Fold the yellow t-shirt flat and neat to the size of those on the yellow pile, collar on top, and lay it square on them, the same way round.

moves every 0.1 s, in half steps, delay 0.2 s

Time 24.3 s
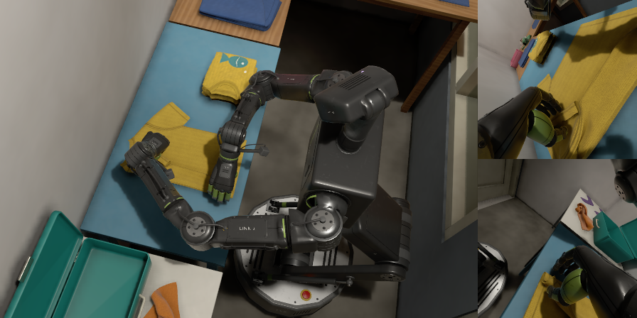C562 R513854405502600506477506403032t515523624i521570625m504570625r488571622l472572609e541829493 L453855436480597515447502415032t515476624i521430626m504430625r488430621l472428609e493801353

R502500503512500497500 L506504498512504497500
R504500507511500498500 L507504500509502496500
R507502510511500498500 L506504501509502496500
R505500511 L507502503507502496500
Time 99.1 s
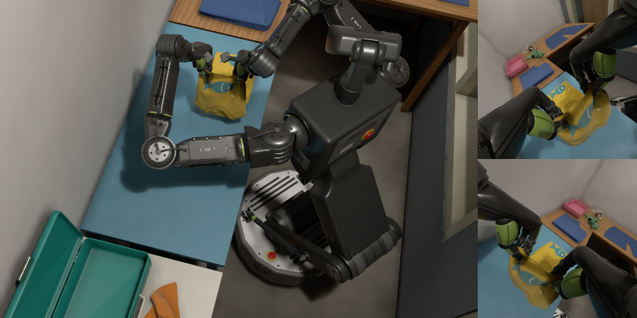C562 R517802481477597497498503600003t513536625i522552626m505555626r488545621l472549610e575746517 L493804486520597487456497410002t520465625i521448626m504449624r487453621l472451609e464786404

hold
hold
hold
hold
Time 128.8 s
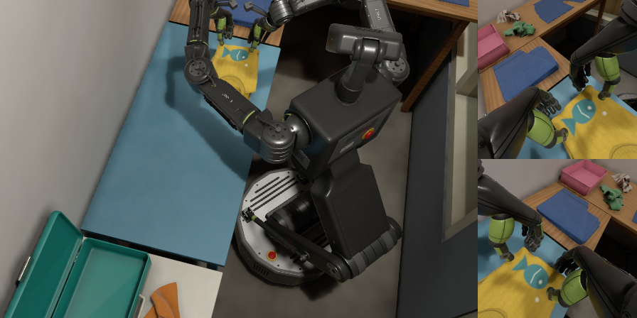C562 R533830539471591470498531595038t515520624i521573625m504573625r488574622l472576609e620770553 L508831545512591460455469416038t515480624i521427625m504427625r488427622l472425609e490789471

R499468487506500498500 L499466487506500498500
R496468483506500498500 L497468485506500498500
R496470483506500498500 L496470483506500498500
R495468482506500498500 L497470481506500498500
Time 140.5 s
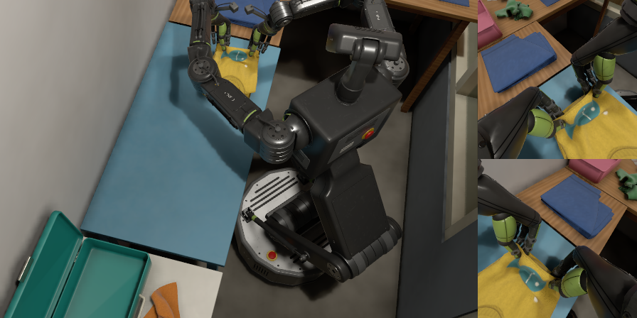C562 R533838538471586458493542591003t515534626i521551626m505552626r488548622l472549609e623776555 L508839543513586451460459418001t516463625i521447626m505447626r487452622l472451609e492791473

R497468481503502498500 L497468481503500498500
R493466478 L496466479
R492466477503500501500 L495466477503502501500
R495468477504500500500 L495466477504502500500
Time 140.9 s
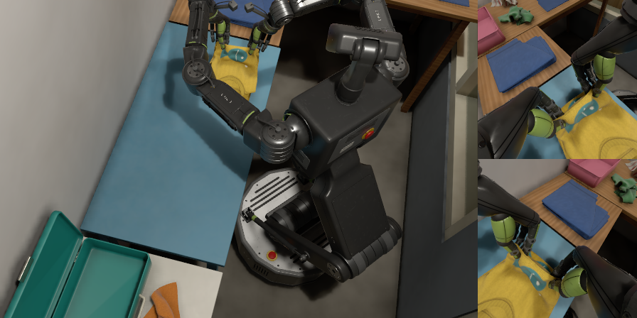C562 R532832535470587461494540592003t515534626i521551626m505552626r488548622l472549609e621773554 L507833540513587452460461417001t516463625i521447626m505447626r487452622l472451609e488789469

R495466474504502500500e483472492 L494466475504502500500
R493464471504502500500 L494464473504502500500e479484478
R494462468506500498500 L495464470506502498500e477484475
R493462467506500498500 L494464468
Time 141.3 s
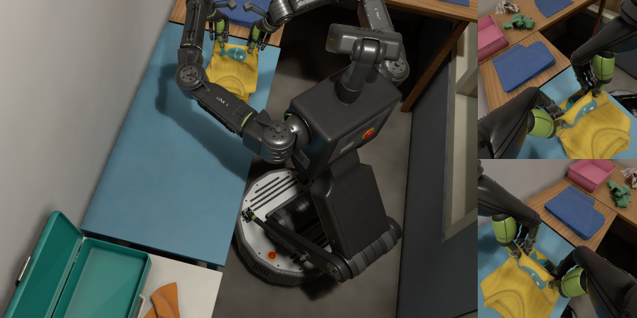C562 R530826530470588463495537593002t515534626i521551626m505552626r488548622l472549609e617768553 L506826535512588455459463417001t516463625i521447626m505447626r487452622l472451609e483787464

R492462465506502498500 L493462467506500498500
R491464463506502498500 L492464465506502498500
R491464460506502498500 L491464463506502498500
R491466460506502498500 L492466462508502497500
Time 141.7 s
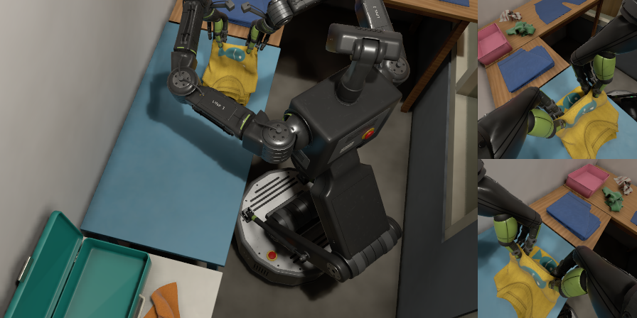C562 R529818524471590468496533594002t515534626i521551626m505552626r488548622l472549609e612762550 L504818529513590458458467416001t516463625i521446627m505447626r487452622l472451609e478784457

R493468459506500498500 L493468459508502497500
R490470459506500498500 L493470459506500498500
R491472456506500498500 L490472459506500498500
R491474456508500497500 L489474457506502498500
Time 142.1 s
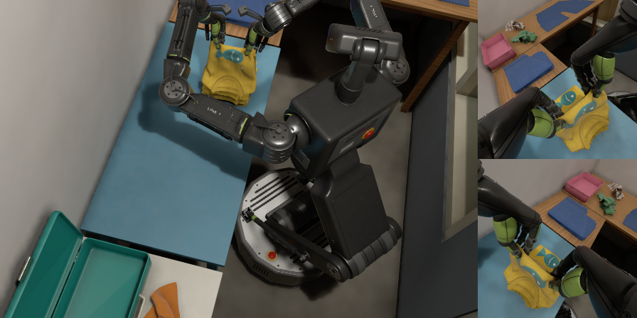C562 R527811516472592472497528596002t515534626i521551626m505552626r488548622l472549609e605756546 L502812521514592463456473415001t516463625i521446627m505447626r487452622l472451609e473783449

R490474454508500497500 L491474456508502497500
R491474453508500497500 L492474455508500497500
R491476453509500499500 L491478453506500498500
R491480453507502500500t504539481 L491480456506500498500e486496452
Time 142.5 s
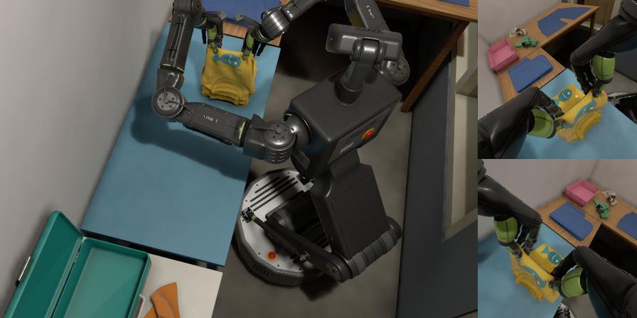C562 R524806507473594478498523597002t515535626i521552626m505552626r488548622l472549609e597751540 L500806512515594468455478413001t517463625i521446627m505447626r487452622l472451609e469783439

R492484455504502500500 L491484456506500498500
R492488458503500498500 L492488458
R492494458e476486466 L493494457502502499500
R492498455e479478461 L493498457
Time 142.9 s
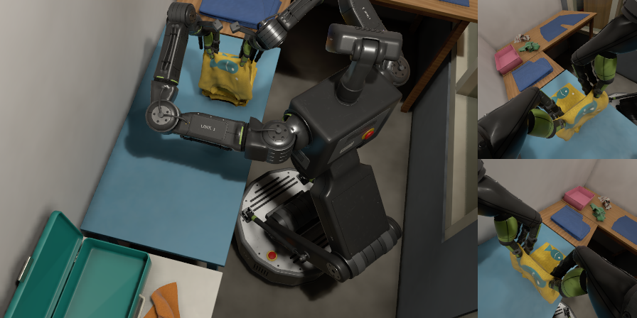C562 R522802497474595483499517598002t515535626i521552626m505552626r488548622l472549609e590746532 L497802503516595474455483412001t517463625i521446627m505447626r487452622l472451609e466783428

R491502453e481474460 L492504455
R492506455e476482463 L491506456
R494510461 L492510462
R495512467 L495512470
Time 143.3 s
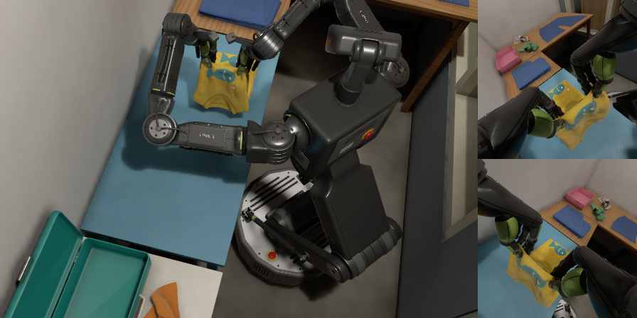C562 R519802487475595484499516599002t515535626i521552626m505552626r488548622l472549609e585742524 L495802493516595474454484412001t517463625i521446627m505447626r487452622l472451609e464784419

R498514478 L499514479
R500514488 L499514487
R501518494 L502518492
R502522496e488522503 L502522496
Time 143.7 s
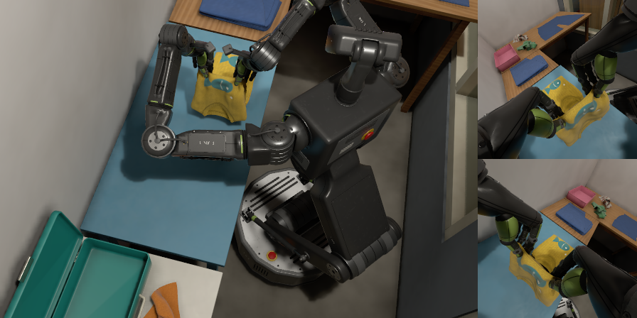C562 R518805480475595484500516599002t515535626i521552626m505552626r488548622l472549609e580741519 L493805486516595474454484412001t517463625i521446627m505447626r487452622l472451609e464786411

R502522496e486524504 L501522497
R502522496 L501522497
R503522498 L503520498
R503520498 L504518500
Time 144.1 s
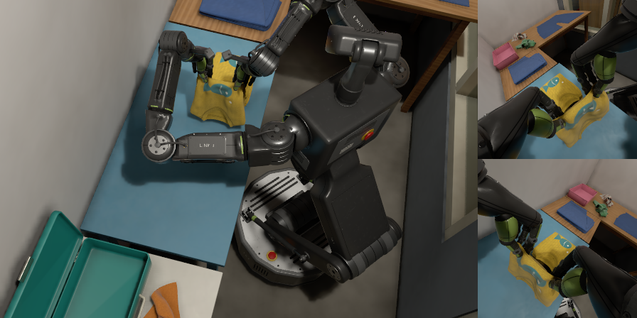C562 R518809479475595484499517599002t515535626i521552626m505552626r488548622l472549609e578745519 L493810485516595474454484413001t517463625i521446627m505447626r487452622l472451609e464788409

R502510499 L503510501
L502502499
hold
hold
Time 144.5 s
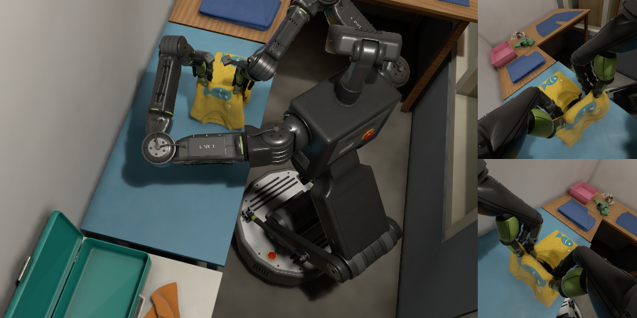C562 R517814479475595484499517599002t515535626i521552626m505552626r488548622l472549609e576747519 L493814485516595474454484413001t517463625i521446627m505447626r487452622l472451609e464789408

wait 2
R506498501 L504498502
L505496504
hold
R503498501
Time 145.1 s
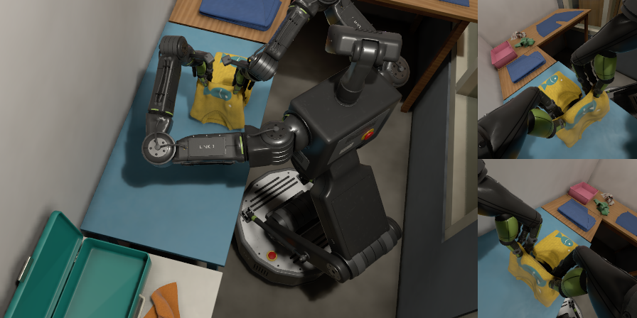C562 R518814479475595484499517599002t515535626i521552626m505552626r488548622l472549609e576747520 L493814485516595474454484413001t517463625i521446627m505447626r487452622l472451609e464789408

hold
hold
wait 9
R506498506 L504498507498500501500
R506498513498500501500 L506498513
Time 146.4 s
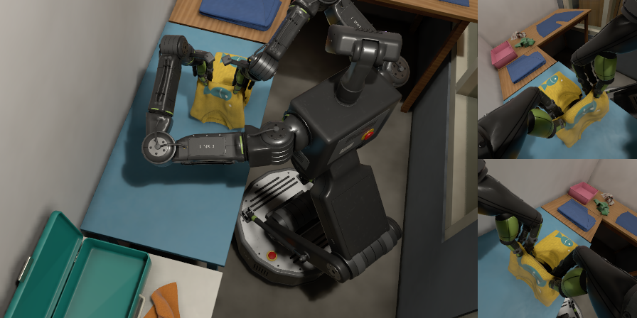C562 R518814479475595484499517599002t515535626i521552626m505552626r488548622l472549609e577747520 L493814485516595474454484413001t517463625i521446627m505447626r487452622l472451609e464789408

R507498519 L509498518498500501500
R509498521497500502500 L509498518498500501500
R507498519 L507498519497500502500
R507498519498500501500 L507498519e500490522
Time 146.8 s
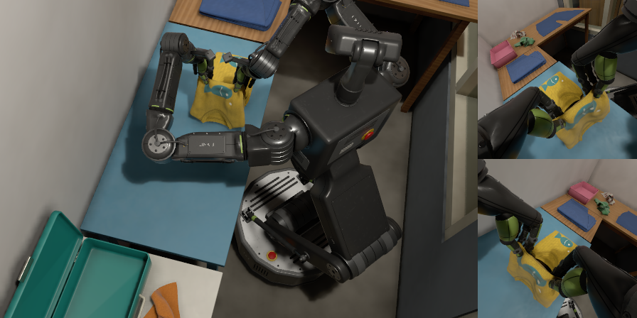C562 R518814482474595483499517598002t515535626i521552626m505552626r488548622l472549609e578747522 L494814488516595473454483413001t517463625i521446627m505447626r487452622l472451609e464789411

R509500521496500500500 L509498521497500499500e501494523
R510500522e515516526 L508498523496500500500
R509498525497500502500 L509500525
R508500528497500502500 L510500527497500502500
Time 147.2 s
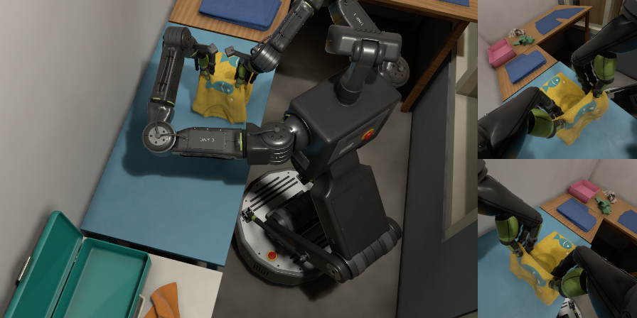C562 R519814486474594480499520598002t515535626i521552626m505552626r488548622l472549609e582749526 L495814492515594471454481413001t517463625i521446627m505447626r487452622l472451609e464788416

R508500528497500502500 L510498527497500502500
R510500527496500500500e519520526 L510498527496498500500
R511500528496500500500e520524527 L510500527496498500500
R511502531496500500500 L510502530497500502500
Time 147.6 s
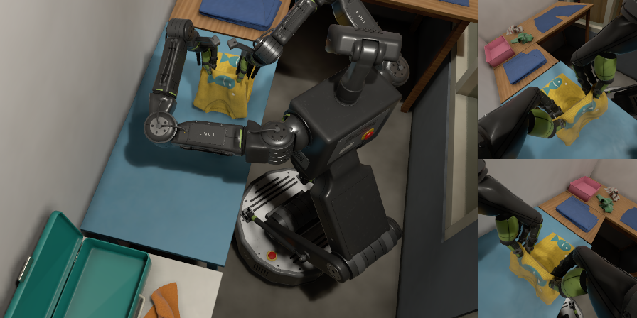C562 R521814492472593477499523597002t515535626i521552626m505552626r488548622l472549609e587752534 L496815498514593467455477414001t517463625i521446627m505447626r487452622l472451609e465788426

R511504531497500502500 L511502531495500503500
R511506531495500503500 L511504531494500502500
R511506531494500502500 L511506531494500502500
R512508533494500502500 L511508531494500502500
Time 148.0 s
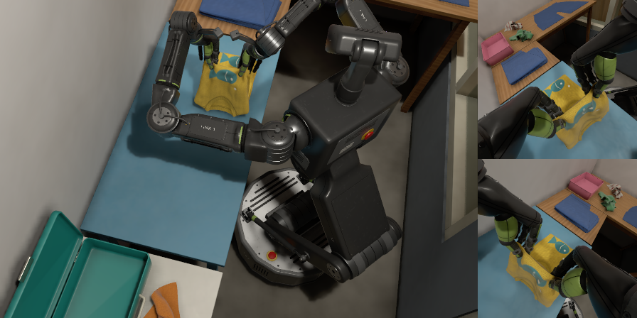C562 R522815498472593474498526596002t515535626i521552626m505552626r488548622l472549609e591755538 L498815504514592464455474415001t517463625i521446627m505447626r487452622l472451609e466787432

R512510533494500502500 L511510531495500503500
R511512531494500502500 L511512531495500503500
R511512531494500502500 L511512531496500500500
R511514531 L511512531496500500500
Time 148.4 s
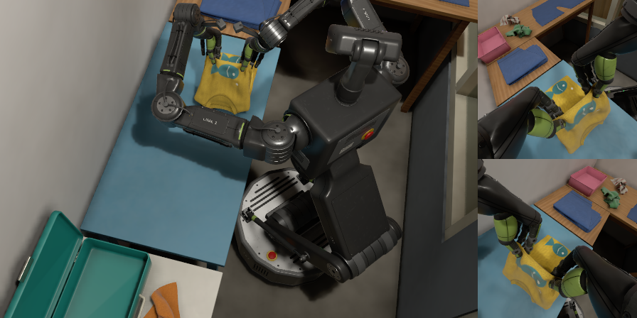C562 R524817505471591470498531595002t515535626i521552626m505552626r488548622l472549609e598759543 L499818511513591460456469416001t517463625i521446627m505447626r487452622l472451609e469787440

R511514531497500502500 L512514530497500502500
R510514530497502502500 L511514528497500502500
R510516530496500500500 L508516528497500502500
R508518528496500500500 L508518528496500500500
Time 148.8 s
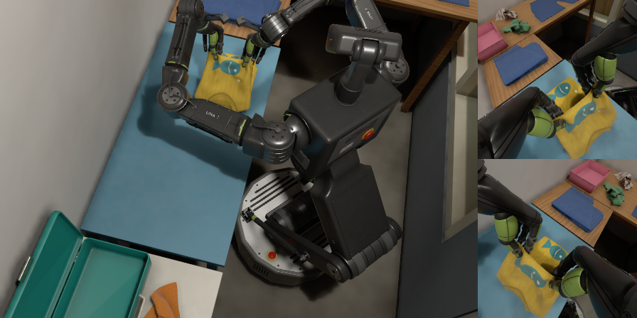C562 R526820512470589466498534594002t515535626i521552626m505552626r488548622l472549609e603763547 L501821518512589456456466417001t517463625i521446627m505447626r487452622l472451609e472788448

R510520527497500502500 L510518527496500500500
R510518527497500502500 L509518525497500502500
R509520525e520510509 L509520525
R508520523498500501500 L508520523498500501500
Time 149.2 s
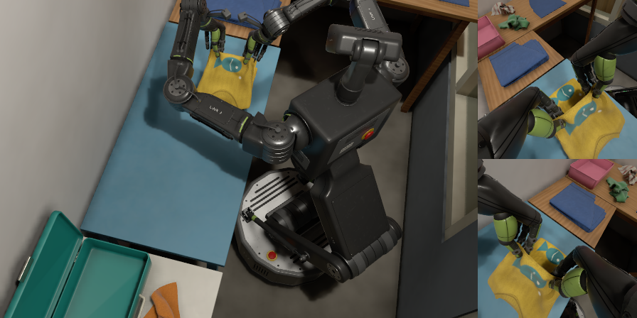C562 R527825518469588464498538593002t515535626i521552626m505552626r488548622l472549609e609767550 L503825524512588453456462419001t517463625i521446627m505447626r487452622l472451609e476788455

R508518523498500501500 L507520522498500501500
R508520523496502500500 L507518522497500502500
R508520523 L507516522
R507518522498500501500 L509516521498500501500
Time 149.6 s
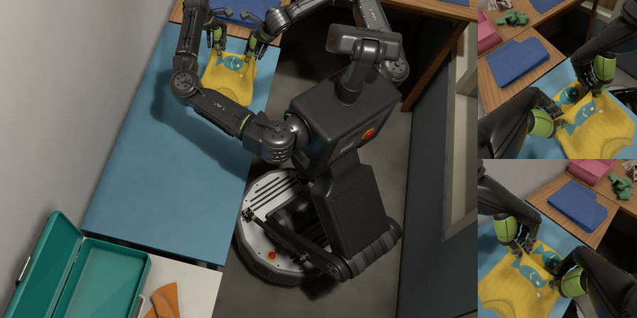C562 R528829523469587462497539592002t515535626i521552626m505552626r488548622l472549609e613769552 L504830529511587452456461419001t517463625i521446627m505447626r487452622l472451609e480790460

R507516519 L507518519
R506516517498500501500 L506516517498500501500
R505514516 L505516516
R505514516498500501500 L505514516498500501500
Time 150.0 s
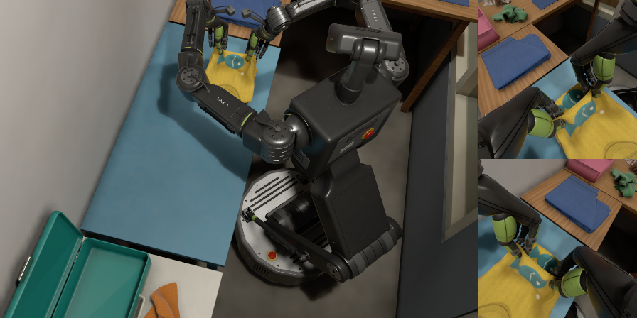C562 R530834528469586460497541591002t515535626i521551626m505552626r488548622l472549609e616773553 L505834534510586450457459420001t517463625i521446627m505447626r487452622l472451609e485790466

R505514516 L504514514
R504514514 L506512513
R504512514500500500500 L505512511500500500500
R505512511 L505512511498500501500
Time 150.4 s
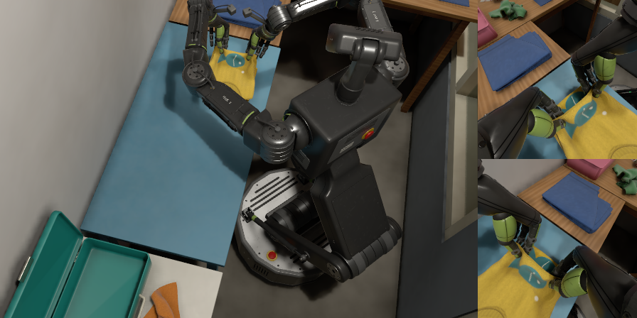C562 R531837532468585459497543590002t515535626i521551626m505552626r488548622l472549609e619776554 L506838538510585449457457421001t517463625i521446627m505447626r487452622l472451609e489791470

R504510509498500501500 L504512509
R503508508 L505508508
R502504503 L502504503500500500500
hold
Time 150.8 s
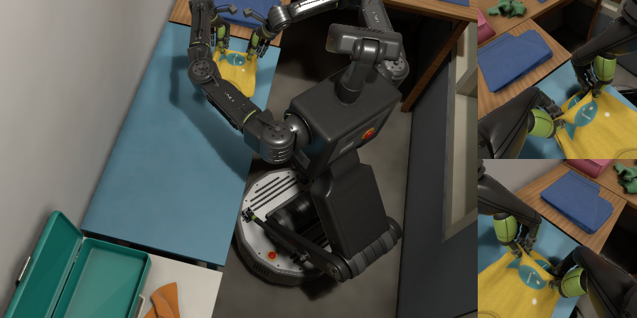C562 R531840535468585458497543590002t515535626i521551626m505552626r488548622l472549609e621778555 L507841541510585448457456421001t517463625i521446627m505447626r487452622l472451609e493792473

hold
hold
hold
hold
R499498498 L498498497
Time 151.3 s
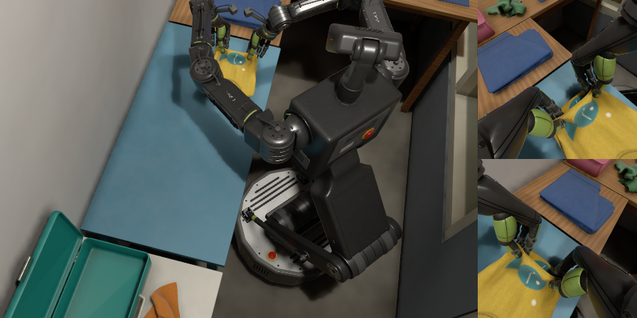C562 R532841536468585458497544590002t515535626i521551626m505552626r488548622l472549609e621778555 L507842542510585448457456421001t517463625i521446627m505447626r487452622l472451609e494792474

R498498497
hold
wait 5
R502498499500502500500 L502498499500502500500
R503498501 L503498501
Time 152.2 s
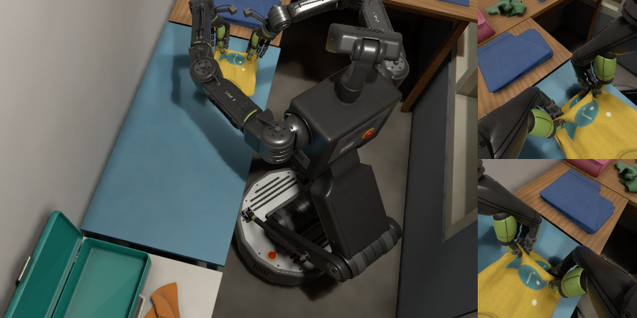C562 R531841536468585458497544590002t515535626i521551626m505552626r488548622l472549609e621778555 L507842542510585448457456421001t517463625i521446627m505447626r487452622l472451609e494792474

R502498503500502500500 L503496505500504500500
R502498503500504500500 L503496505
L505498504500504500500
R501498502500502500500 L502498503
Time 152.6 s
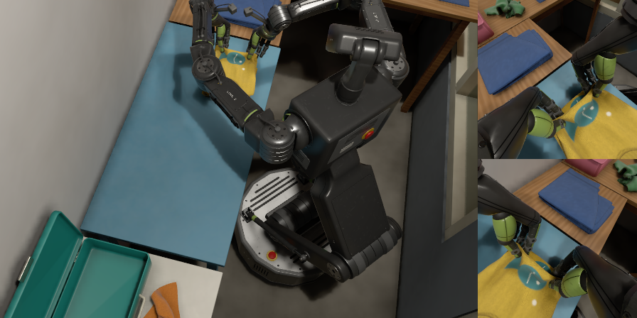C562 R531841536467585458498544590002t515535626i521551626m505552626r488548622l472549609e621778555 L507841543509585447455456422001t517463625i521446627m505447626r487452622l472451609e496792475

R500498500500502500500
L501498497
hold
hold
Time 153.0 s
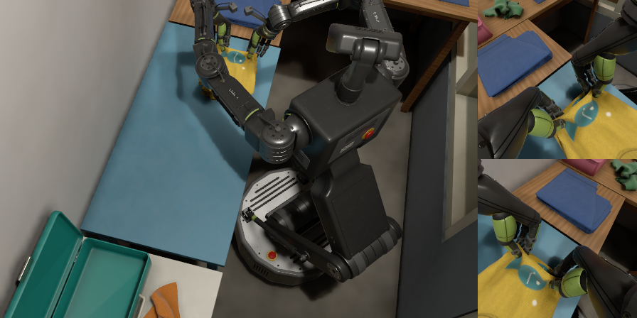C562 R532841537466585459500544590002t515535626i521551626m505552626r488548622l472549609e621778555 L507841544508585447454456423001t517463625i521446627m505447626r487452622l472451609e498791477

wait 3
Rt504538481 Lt503464482
Rt503527489i499488495m499497497r499506500l499506501 Lt501476489i499513494m500504496r499495500l499494501
R502498499502500499500t501504497i500508501m499511500r499515501l498515501 L501498497502500499500t499499497i500495499m499490499r499485500l498484502
Rt500487499i500518499m499519500r499522500l499522500 Lt498516500i499484500m499485500r499477499l500479501
Rt500483499i499518499m500515499r500516500l501520499 Lt498519500i499482499m500487499r500481500l501485499
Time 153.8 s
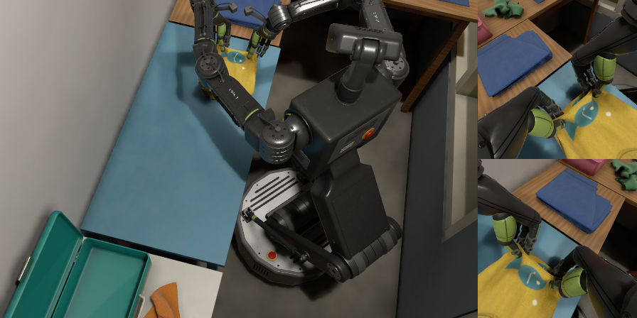C562 R532841537466585459500544590003t515535625i521553626m504554626r487551622l472552610e621778555 L507842544508585447454456423002t517463625i522445627m505445626r487449622l471447610e498791477

Rt500483500i500517498m500512499r501508499 L502496499t499517501i499485499m500488500r501489499l502489498
R499496498502500499500t500493500i500507500m500505500r501506499 L502496499503500501500t500506500i500494499m500493500
Rt500499500m500502500l501502500 Lm500497500l501496500
R500498500503500501500i500499500 L501498497502500499500t500499500
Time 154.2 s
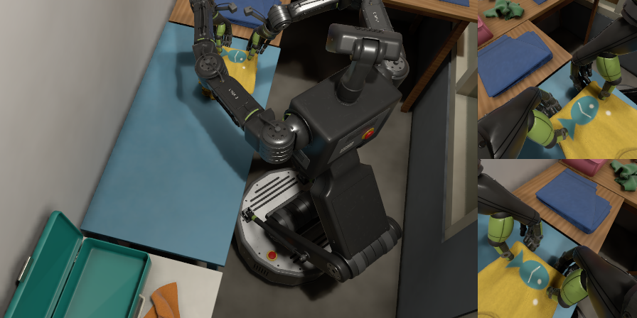C562 R532841537467585460500543590040t515519624i521574625m504573625r487570622l472575609e621778555 L507841544508585448454457422039t515481624i521426625m504427625r487427621l472426609e497791477

L501498497502500499500
R502498499502500499500i500499500
L501498497
L502498499502500499500
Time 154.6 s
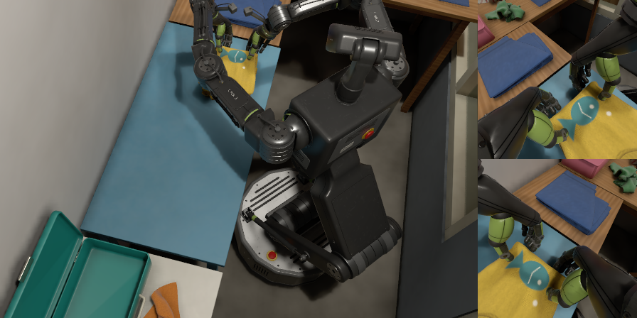C562 R532841537467586461500542591038t515520624i521573625m504573625r487574621l473576609e621778555 L507841544509586449454458422038t515480624i521426625m504427625r487427621l473425609e497791476

hold
R501498497503500501500
L501498497503500501500
hold
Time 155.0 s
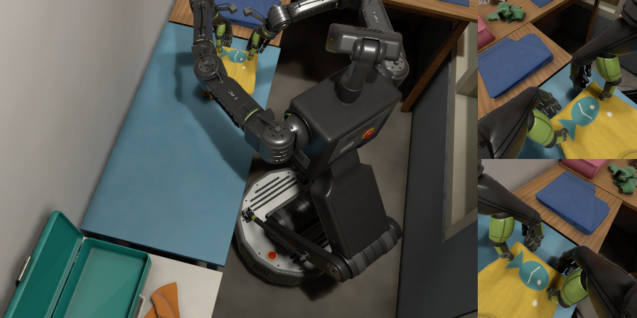C562 R532841537467586461501541591038t515520624i521573626m504573625r487574621l473576609e621778555 L507841544509586450454459421038t515480624i521426625m504427625r487427621l473425609e497791476

L500498496500500500500
R500498500
hold
Rt500494500i500507500m500506500r500506500l500507500 Lt500506500i500494500m500494500r500493500l500494500
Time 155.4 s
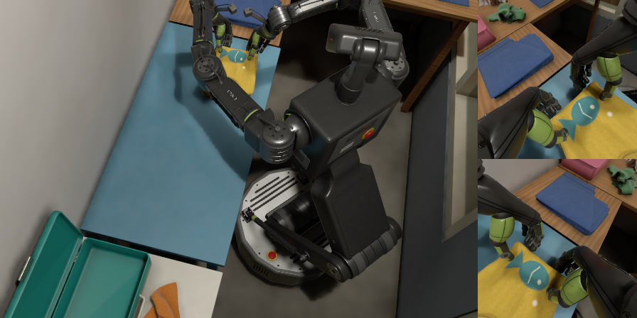C562 R532841537467586462500541591038t515520624i521573626m504573625r487574621l473576609e620778555 L507842544509586450454459421038t515480624i521426625m504427625r487427621l473425609e496792476

R502498499t500493500m500507500r500507500 L503496501t500507500i500493500m500493500r500492500l500492500
R502496503 L502496503m500494500
R503494505502500499500 L502494503503500501500
R502490503503500498500i500501500e496486498 L502492503504500500500
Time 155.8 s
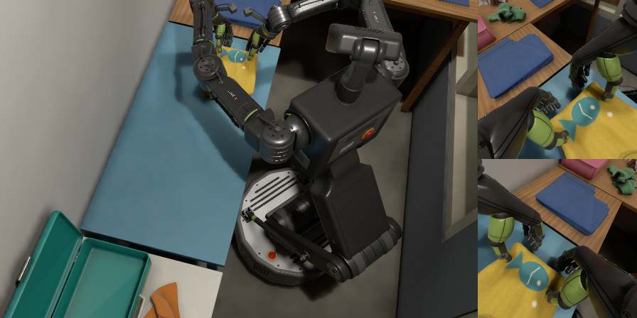C562 R532841538467586462500541591049t515515624i521579626m504579625r487579621l473582610e621778555 L507841545509586450454459421049t515485625i521421625m504421625r487420621l473418610e497792476

R501488502503500498500 L501488502e503492501
R500484500504500500500 L502484499503500498500e498488497
R500478500506500498500 L502478499506500498500
R501474494508500497500 L501474494508500497500
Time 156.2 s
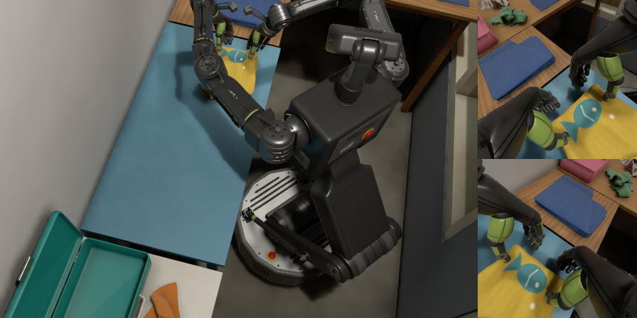C562 R532839539468588464501538592052t515513624i521580626m504580625r487581621l473582610e621775554 L508839546509588453453462420052t515487624i521420625m504420625r487419621l473417610e497790476

R500464493509498499500 L500462488509498496500
R501456490511498498500 L499454484511498498500
R499452487509498496500 L499452484511498498500
R497454485508498497500 L499454484509498496500
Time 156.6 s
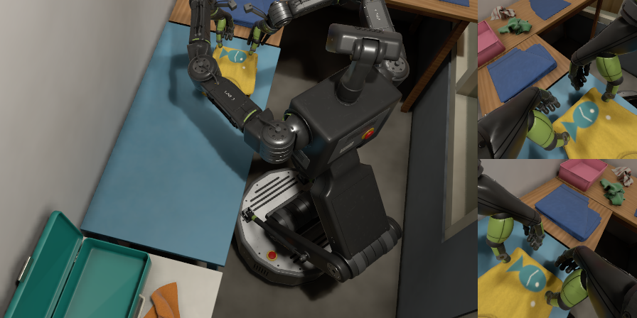C562 R532832539469590470501532595052t515513624i521580626m504580625r487581621l473582610e619770554 L508832545511590459454468417052t515487624i521420625m504420625r487419621l473417610e491788472

R496456483508498497500 L498456482508498497500
R498458482508498497500 L497458481508498497500
R496458479508498497500 L496458479508498497500
R495458477508498497500 L495460477506500498500
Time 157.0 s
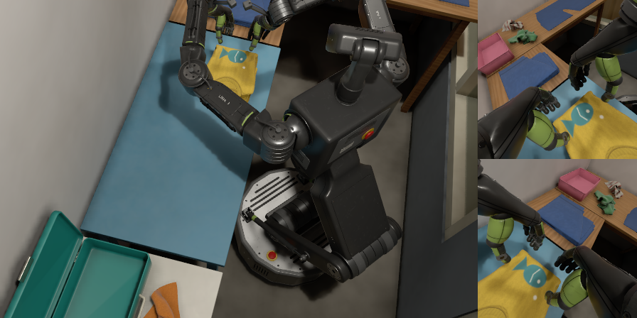C562 R532823536472593475500526597052t515513624i521580626m504580625r487581621l473582610e617765552 L507823542513593465454474415052t515487624i521420625m504420625r487419621l473417610e485787466

R495460477506498498500 L495462474506500498500e479484478
R496464476506498498500e484470486 L495464474506500498500
R496468476506500498500 L495466474506500498500
R494468475504500500500 L496468476
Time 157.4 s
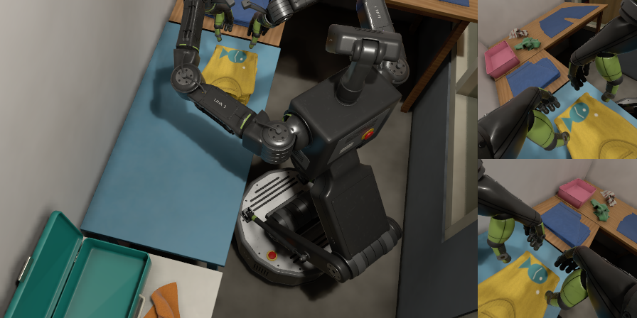C562 R531816532473594479499522598052t515513624i521580626m504580625r487581621l473582610e614761550 L506816538514594469454479414052t515487624i521420625m504420625r487419621l473417610e481785462

R495474477504500500500 L496474479503498498500
R497476481 L497476481
R498480482502500499500 L497480481503500501500
R497482485502498499500 L497482485503500501500
